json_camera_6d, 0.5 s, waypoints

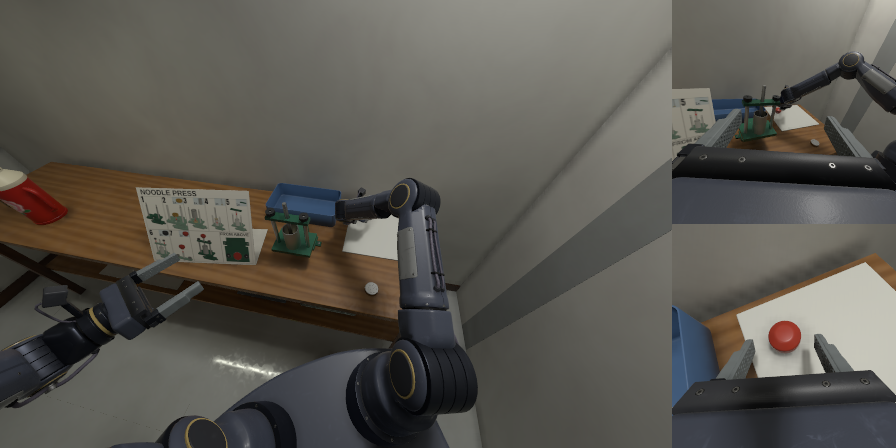R 116 -46 1004, 38 0 92, 85 39 -35, 78. L -320 103 468, 66 -51 56, 75 40 -52, 110. Base. Camera 789, 0 -67 -74
{"right": {"position": [0.116, -0.046, 1.004], "rotation": [0.364, -0.920, -0.147, 0.848, 0.393, -0.355], "gripper": 0.078}, "left": {"position": [-0.320, 0.103, 0.468], "rotation": [-0.042, -0.761, -0.648, 0.754, 0.401, -0.519], "gripper": 0.110}, "base": [0.000, 0.000, 0.000]}

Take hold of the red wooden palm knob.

{"right": {"position": [0.133, -0.035, 1.054], "rotation": [0.366, -0.918, -0.155, 0.847, 0.398, -0.354], "gripper": 0.078}, "left": {"position": [-0.320, 0.103, 0.468], "rotation": [-0.041, -0.760, -0.649, 0.754, 0.402, -0.519], "gripper": 0.110}, "base": [0.000, 0.000, 0.000]}
